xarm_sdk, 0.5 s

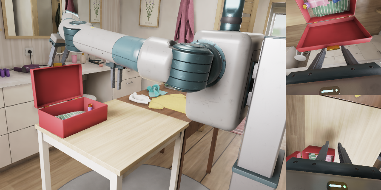R 706 -184 176, -1 0 -100, -100 -3 1, 36. L 910 67 314, 48 1 -88, -2 100 0, 64. Base. Camera -161 769 534, 55 -78 -30, -80 -59 7
right.set_servo_cartesian([706.3, -184.0, 176.2, 179.7, -0.2, -88.1])
right.set_gripper_position(238)
left.set_servo_cartesian([909.5, 67.4, 314.4, -180.0, 28.4, -179.1])
left.set_gripper_position(426)
base.move(0.0, 0.0, 0.0)

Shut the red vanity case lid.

right.set_servo_cartesian([706.2, -184.1, 176.3, 179.8, -0.2, -88.1])
left.set_servo_cartesian([909.6, 67.3, 314.5, -180.0, 28.4, -178.6])
left.set_gripper_position(371)
base.move(-0.1, 0.0, 0.0)
